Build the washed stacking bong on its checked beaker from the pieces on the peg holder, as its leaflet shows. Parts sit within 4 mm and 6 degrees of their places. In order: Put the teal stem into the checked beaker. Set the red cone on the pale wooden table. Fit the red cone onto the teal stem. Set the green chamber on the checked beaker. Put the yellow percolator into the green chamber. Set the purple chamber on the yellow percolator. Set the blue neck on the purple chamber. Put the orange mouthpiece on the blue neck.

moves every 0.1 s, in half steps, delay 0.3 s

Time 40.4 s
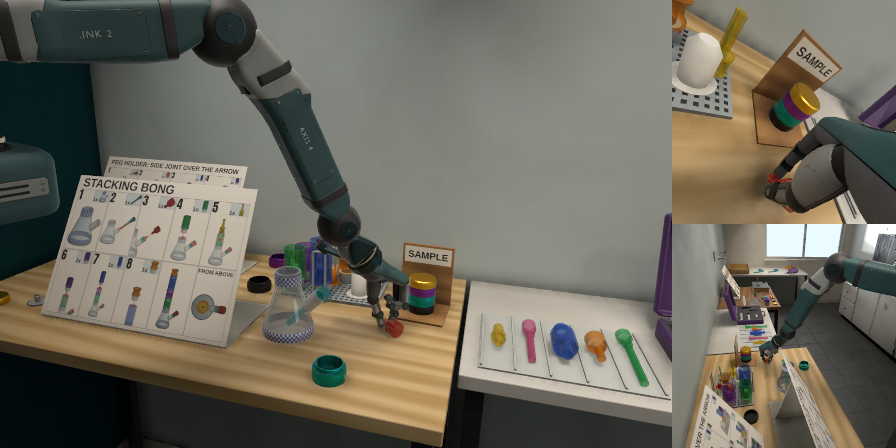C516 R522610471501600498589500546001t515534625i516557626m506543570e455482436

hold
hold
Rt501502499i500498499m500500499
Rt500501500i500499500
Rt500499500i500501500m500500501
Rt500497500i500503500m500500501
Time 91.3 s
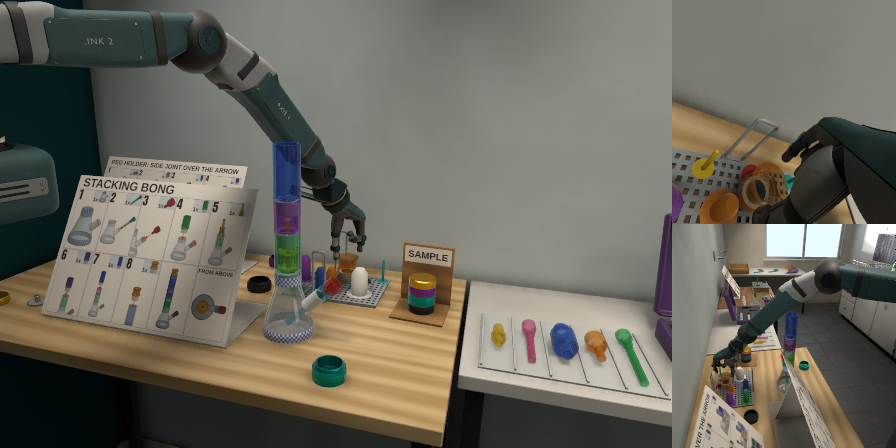C516 R504597529500600501572500570041t515508625i515585625m507543574e439487460

R500500500
hold
Rt500504500i500495500
hold
hold
Rt500503500i500495500
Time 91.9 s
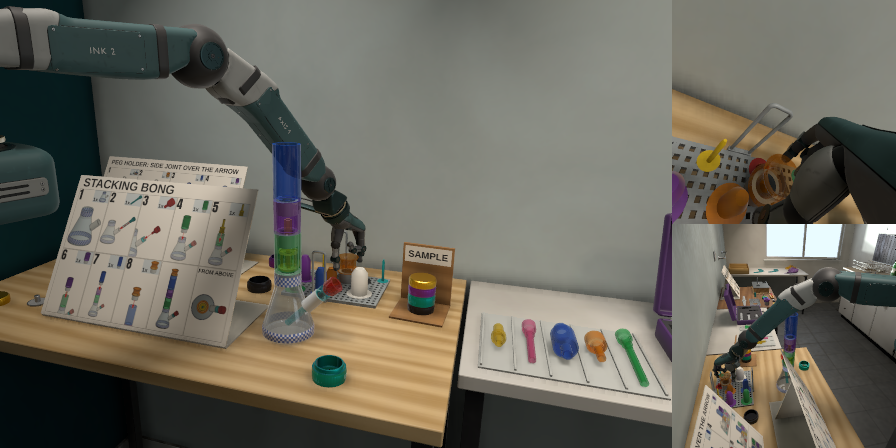C516 R504601529500600501572500570041t515508625i515585625m507543574e439490460

Rt500503500i500495500
Rt500503500i500495500
Rt500504500i500495500
Rt500504500i500494500
Rt500504500i500495500
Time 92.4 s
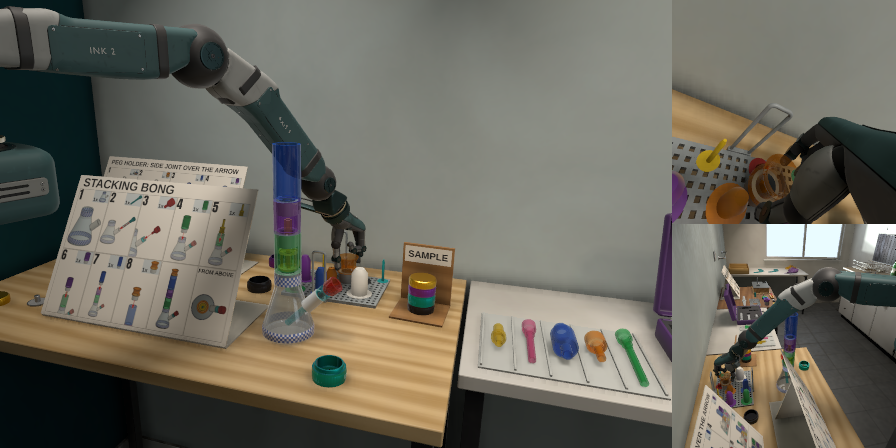C516 R504601529500600501572500570032t515513625i515577626m507543574e439490460

Rt500505500i500494500
Rt500505500i500494500
Rt500503499i500496499
Rt500507499i501492498m500500498
Rt501512498i502488497m500500497
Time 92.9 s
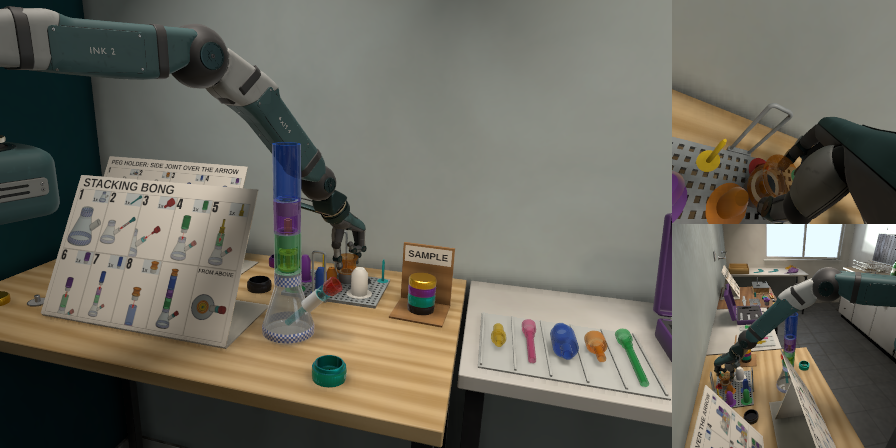C516 R504601529500600501572500570024t515518625i515571626m507543574e439490460

R500496500m500500497
R498478496t501513498i502488497m500500497
R494456492m500500497
R486434478497498499500m500500497
R478418464m500500497
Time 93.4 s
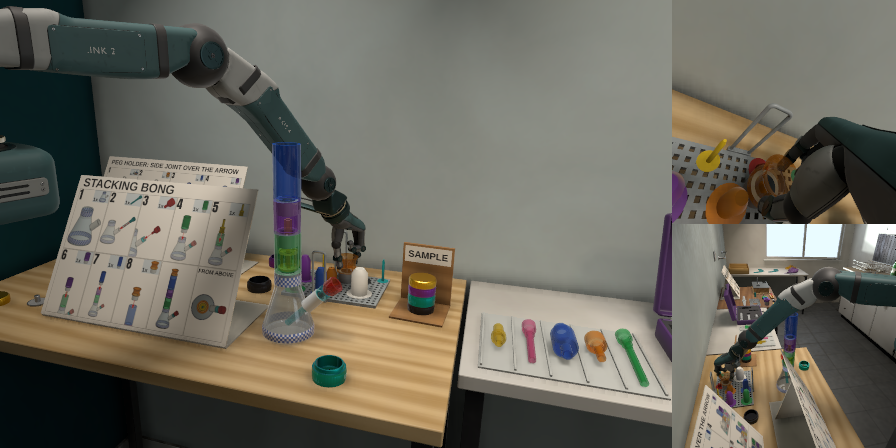C516 R504601529500600501572500570022t515519624i516569625m507543572e439490460

R473410453
R469406448m500500497
R468406446497500499500
R468406446m500500497
R470406446
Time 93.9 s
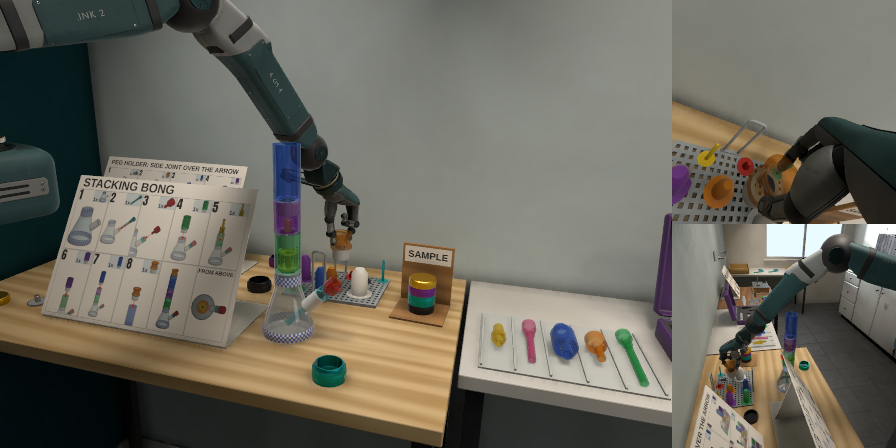C516 R499582521501600500571500570022t515519624i516569625m507543567e437469457

R473406444496500500500
R475406443m500501499
R478404444497502499500
R478404444
R482404443497502499500
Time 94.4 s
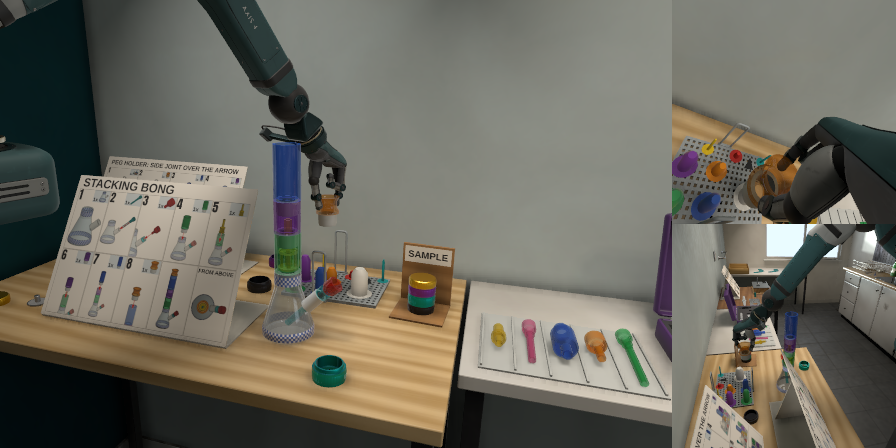C516 R492558507503600498571500570022t515519624i516569625m507543564e429443446

R484404444496502500500
R486404443496502500500
R485404441496504500500
R482406438
R478410435497502499500
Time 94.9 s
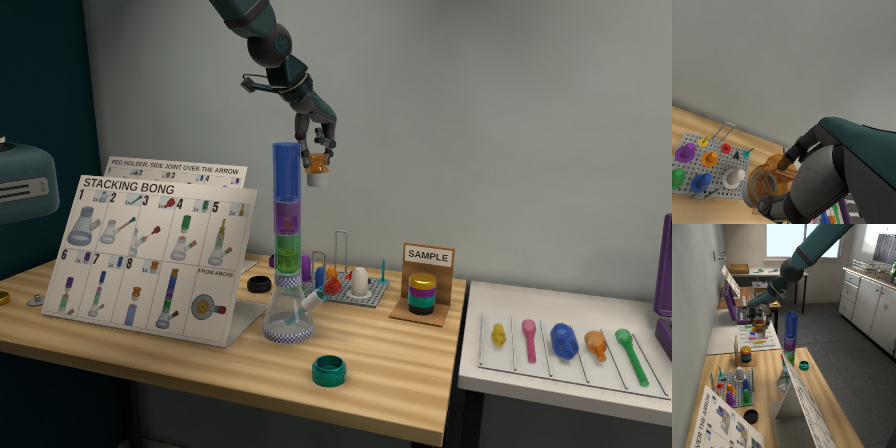C516 R486533493504600496573500569023t515519624i516569625m507544563e416424432

R474418431495502498500
R468438427495502498500
R463460431
R471486447496500500500
R481506467496500500500
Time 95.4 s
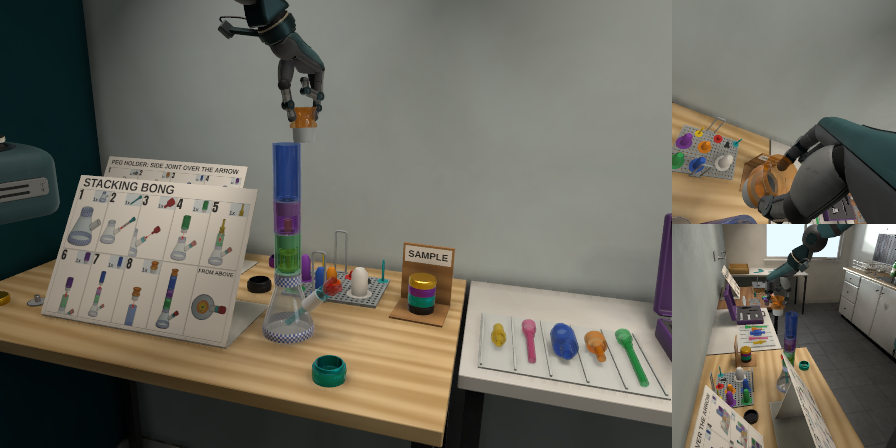C516 R479510475506600493574500567023t515519624i516569625m507544563e396412413

R493512484
hold
hold
hold
R501506502501498497500
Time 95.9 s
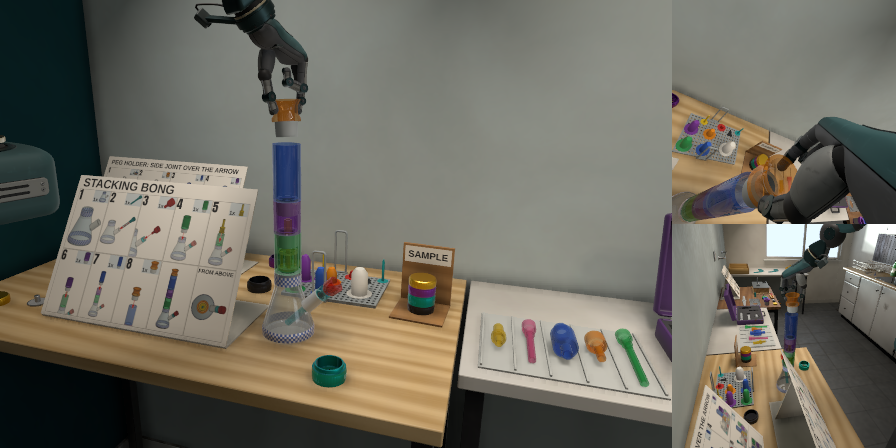C516 R475509467506599491574501567023t515519624i516569625m507544563e390410408

R499512503502496495500
R498514501502498495500
R500510500
R500506500t502513498m500501499
R499502503
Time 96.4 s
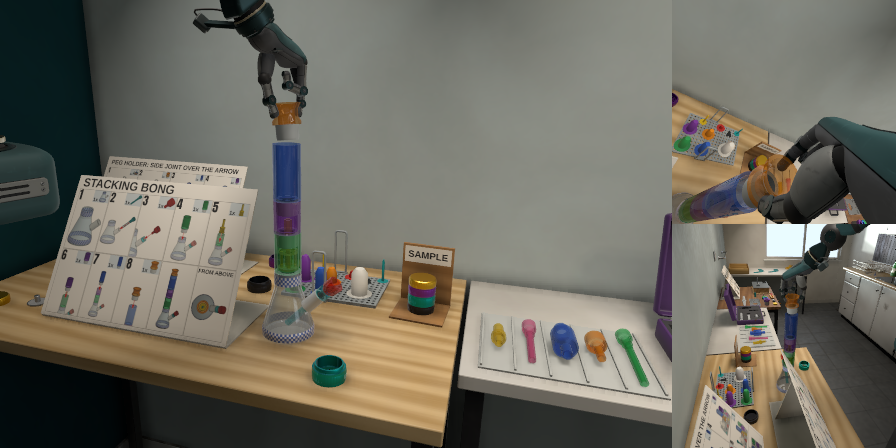C516 R475511467509599492573498568023t515519624i516569625m507544563e390410408

R495500504500498500500
R494500507
R495504504500498500500
R499510503500500500500
R503514497503508503500
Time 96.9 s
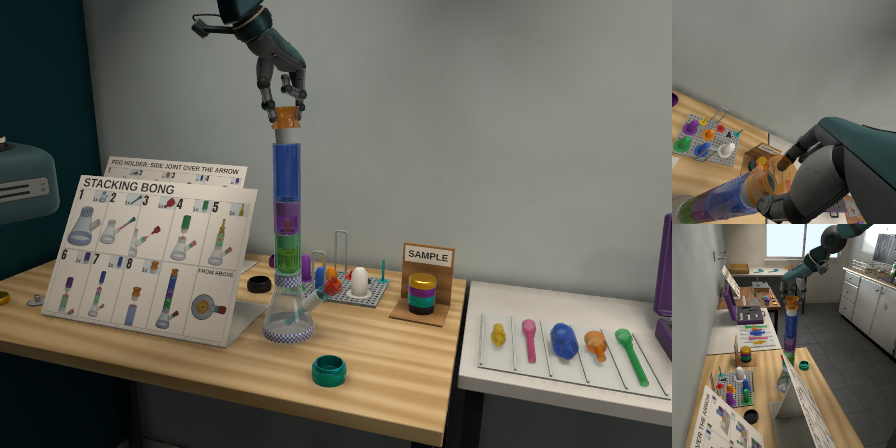C516 R474512468510599493573498568023t516519624i516569625m507545562e390410408

R506514493509516507500
R508516492510520509500
R506518493510520509500
R504518494509516507500
R503516497506512504500
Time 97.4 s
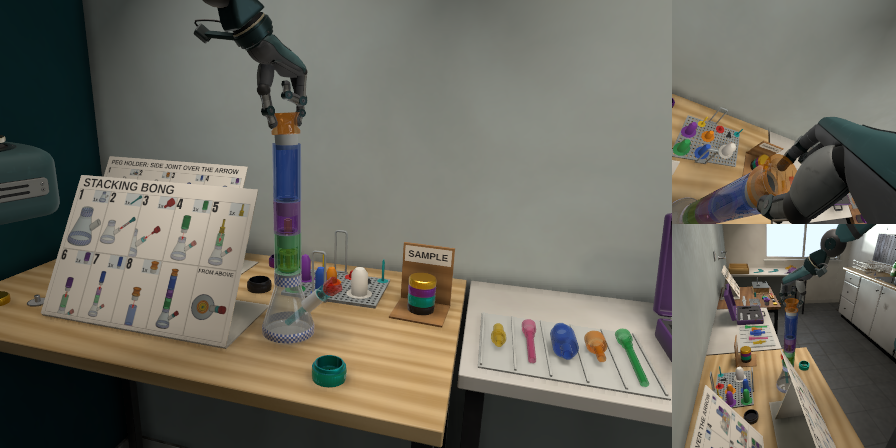C516 R474515468506600496578498563023t516519624i516569625m507545562e392410409

hold
hold
hold
Rt500509499i500491498
Rt500503500i500497500
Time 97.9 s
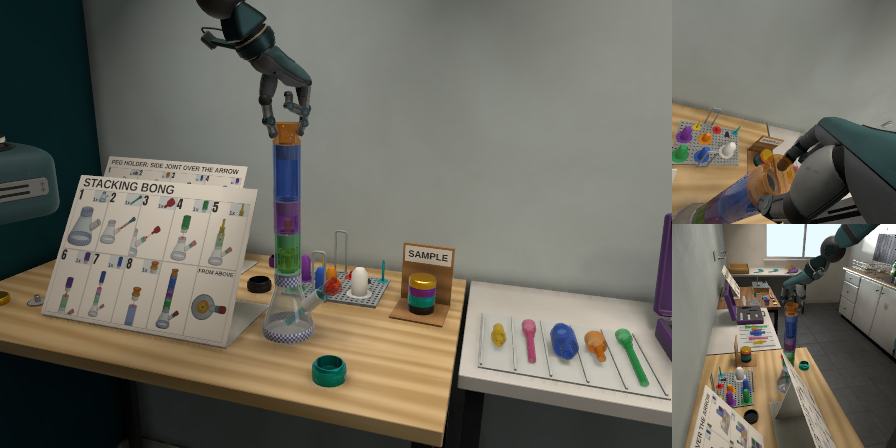C516 R475519467502600501584498554023t516519624i516569625m507545562e394411411

Rt500499500i500501500
Rt500497500i501503500
Rt500495500i501505500
Rt499483499i500520499m500499505
Rt500474499i500528500m500498507
Rt500476498i500528498m500499508
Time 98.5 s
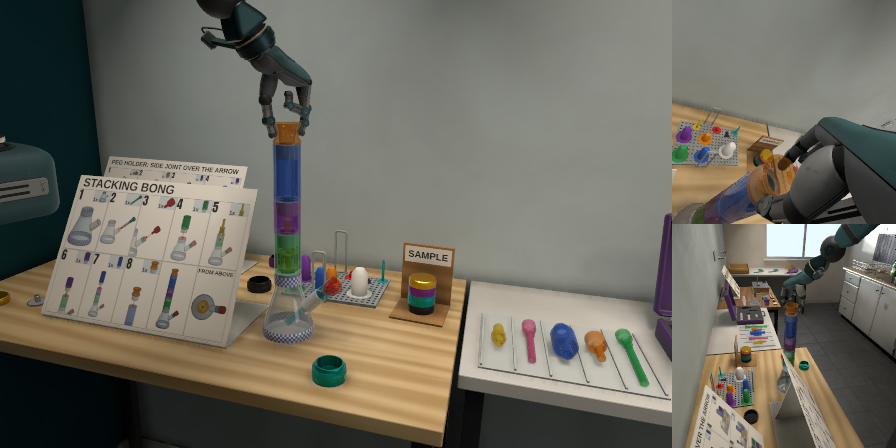C516 R475519467502600501584498554026t516517625i516571626m507545562e394411411

Rt500485498m500499507
Ri500506498
hold
Rm500500501
hold
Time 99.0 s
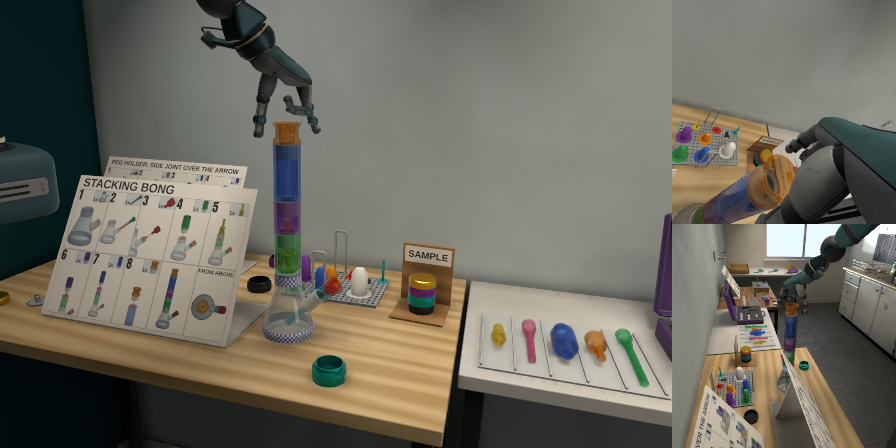C516 R475519467502600501584498554068t516490623i516602625m507544571e394411411

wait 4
R500498500
R499494498
R499478498
R497460497
R484440488
R468430477
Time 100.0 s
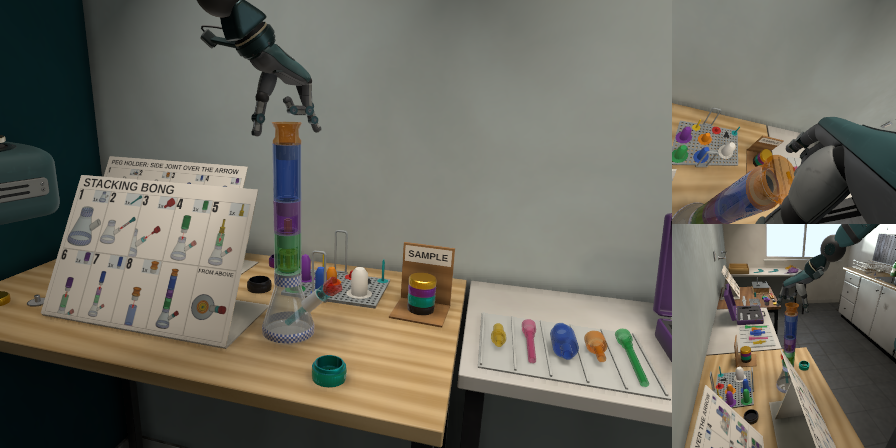C516 R475517467502600501584498554070t516488623i516603625m507543574e393411410

R456430469500502500500
R453438468
R460454474
R472468480
R487482490
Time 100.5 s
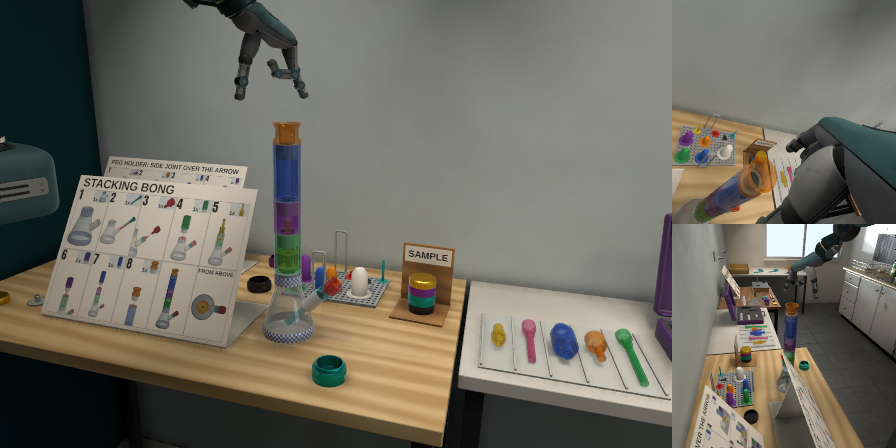C516 R467500461502600501584497554070t516488623i516604624m507543574e377409399

R497494497
hold
hold
hold
hold
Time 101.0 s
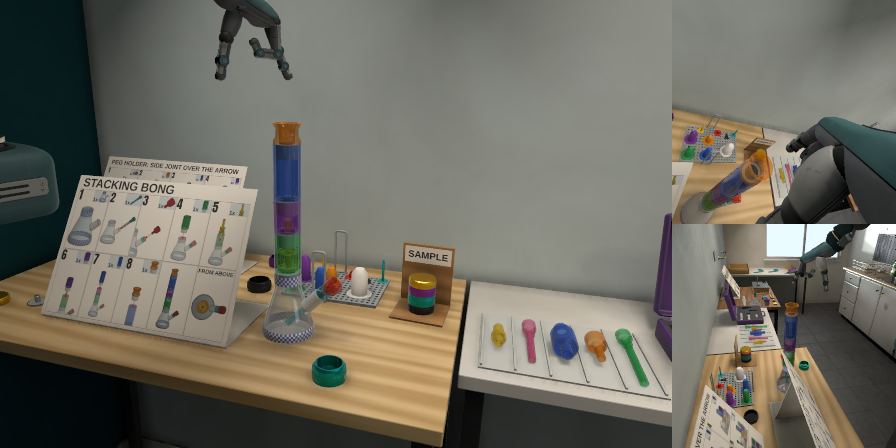C516 R463496459502600501584498554070t516488623i516604624m507543574e371409396

R500500500
hold
hold
hold
hold
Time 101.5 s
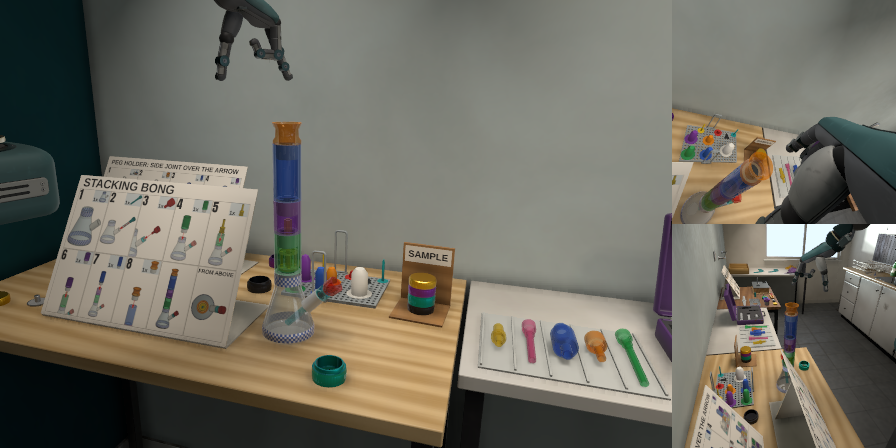C516 R463496459502600501584498554070t516488623i516604624m507543574e371409396

hold
hold
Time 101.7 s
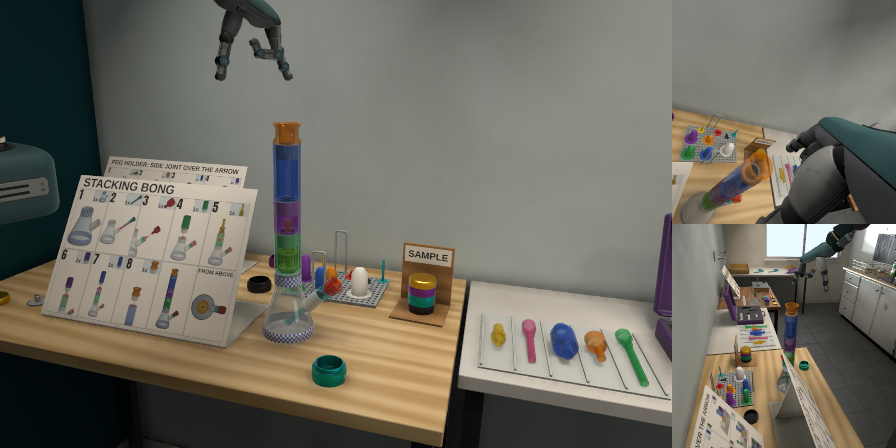C516 R463496458502600501584498554070t516488623i516604624m507543574e371409396

hold
hold
hold
hold
hold
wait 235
done
